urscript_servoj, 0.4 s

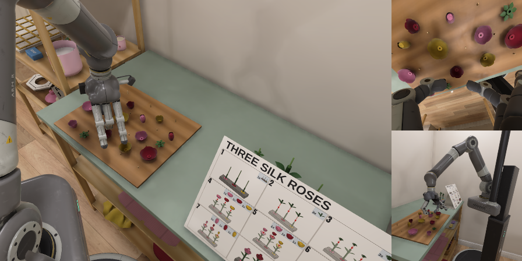R joints -57 30 2 111 -6 51 130, 287 435 98, -13 0 -99, 0 -100 0, 40, tips 0 -33 158, 30 125 157, 0 30 160, -30 125 157. Torso joints 767. Camera 268 -271 764, 31 60 -74, 91 -42 3
servoj([-0.9897, 0.5172, 0.0431, 1.9319, -0.0978, 0.8862, 2.2690])
rq_move(188)
set_thumb([0.000, -0.033, 0.158])
set_index([0.030, 0.125, 0.157])
set_middle([0.000, 0.030, 0.160])
set_ring([-0.030, 0.125, 0.157])
set_torso([0.767])

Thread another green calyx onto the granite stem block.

servoj([-1.1150, 0.5548, 0.0558, 1.9686, 0.0269, 0.7563, 2.6370])
set_ring([-0.030, 0.126, 0.157])
set_torso([0.766])
